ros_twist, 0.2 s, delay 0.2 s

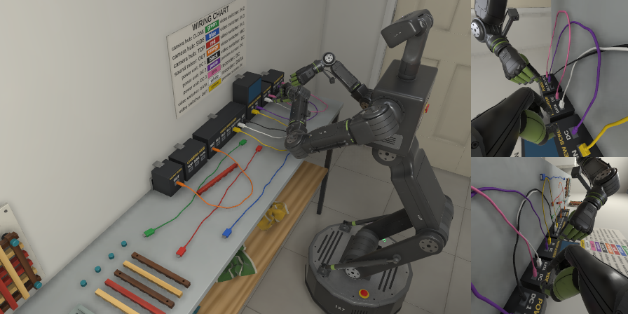R 576 -293 949, 79 4 -61, -4 100 2, 10, tips 15 29 124, 15 64 125, 6 44 74, -10 40 66, -21 39 60. L 575 -135 951, 83 1 -55, -1 100 0, 9, tips 15 -30 124, 15 -65 125, 6 -43 74, -10 -40 66, -21 -39 60. Base. Camera -113 1390 1911, 41 -67 -62, -86 -51 -1

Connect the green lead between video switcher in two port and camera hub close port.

right_twist: {linear: {x: -0.001, y: 0.001, z: 0.001}, angular: {x: 0.00, y: 0.00, z: 0.00}}
right_gripper: {position: 0.009}
right_thumb: {thumb_x: 0.000, thumb_y: 0.000, thumb_z: 0.000}
right_index: {index_x: 0.000, index_y: 0.000, index_z: 0.000}
right_middle: {middle_x: 0.000, middle_y: 0.000, middle_z: 0.000}
right_ring: {ring_x: 0.000, ring_y: 0.000, ring_z: 0.000}
right_little: {little_x: 0.000, little_y: 0.000, little_z: 0.000}
left_twist: {linear: {x: -0.001, y: 0.000, z: 0.000}, angular: {x: 0.00, y: 0.00, z: 0.00}}
left_gripper: {position: 0.010}
left_thumb: {thumb_x: 0.000, thumb_y: 0.000, thumb_z: 0.000}
left_index: {index_x: 0.000, index_y: 0.000, index_z: 0.000}
left_middle: {middle_x: 0.000, middle_y: 0.000, middle_z: 0.000}
left_ring: {ring_x: 0.000, ring_y: 0.000, ring_z: 0.000}
left_little: {little_x: 0.000, little_y: 0.000, little_z: 0.000}
cmd_vel: {linear: {x: -0.044, y: 0.298}, angular: {z: 0.00}}
